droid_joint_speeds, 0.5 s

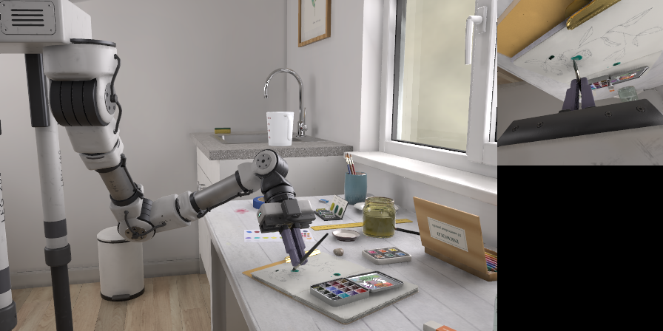R joints -82 34 85 120 109 89 -135, 656 -54 47, 17 -65 -74, 97 26 0, 6. Torso joints 639. Base. Camera 482 -921 367, 9 99 -15, 100 -9 -1

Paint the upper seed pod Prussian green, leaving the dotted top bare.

[0.06, 0.01, -0.03, -0.03, 0.01, -0.02, -0.01, 1.00, 0.000, 0.000, 0.000, 0.000]
